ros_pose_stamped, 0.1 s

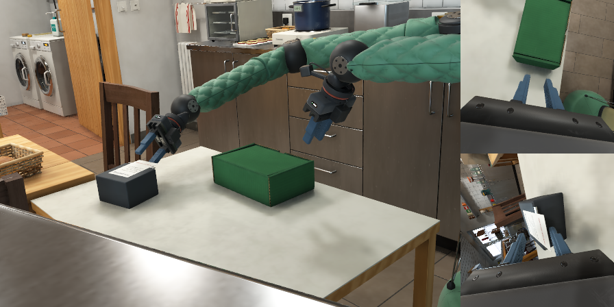R 1022 -557 91, 83 32 -46, -43 -16 -89, 49. L 753 -162 177, 8 -49 -87, -99 -9 -4, 30. Camera 1504 698 529, -49 -81 -32, -84 54 -8
right_pose: {position: {x: 1.0222, y: -0.5575, z: 0.0909}, orientation: {x: -0.701, y: 0.486, z: -0.295, w: 0.431}}
right_gripper: {position: 0.0486}
left_pose: {position: {x: 0.7529, y: -0.1615, z: 0.1767}, orientation: {x: 0.711, y: -0.653, z: 0.203, w: 0.162}}
left_gripper: {position: 0.0295}

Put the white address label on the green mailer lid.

right_pose: {position: {x: 1.0214, y: -0.5582, z: 0.0912}, orientation: {x: -0.703, y: 0.484, z: -0.296, w: 0.428}}
right_gripper: {position: 0.0426}
left_pose: {position: {x: 0.7528, y: -0.1616, z: 0.1767}, orientation: {x: 0.711, y: -0.654, z: 0.203, w: 0.161}}
